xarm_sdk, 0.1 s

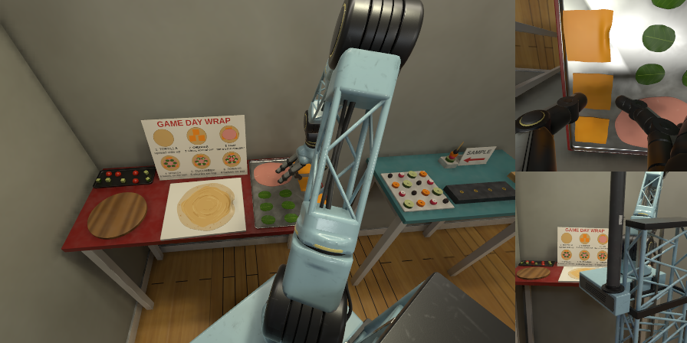R 454 -461 83, -2 -2 -100, 53 85 -3, 42, tips 0 -33 176, 30 124 157, 0 32 178, -30 124 157. Base. Camera 5 153 839, 56 -43 -71, -60 -80 0
arm.set_servo_cartesian([453.6, -460.6, 83.4, -178.5, -0.4, 148.3])
arm.set_gripper_position(232)
arm.move_thumb(0.0, -33.0, 176.2)
arm.move_index(30.3, 124.3, 157.2)
arm.move_middle(0.0, 31.9, 178.2)
arm.move_ring(-30.3, 124.3, 157.4)
base.move(0.0, 0.0, 0.0)

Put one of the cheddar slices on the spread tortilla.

arm.set_servo_cartesian([466.8, -469.6, 77.4, -178.3, 0.1, 148.5])
arm.set_gripper_position(254)
arm.move_thumb(0.0, -34.7, 176.1)
arm.move_index(30.3, 125.0, 157.4)
arm.move_middle(0.0, 33.0, 178.1)
arm.move_ring(-30.3, 124.7, 157.2)
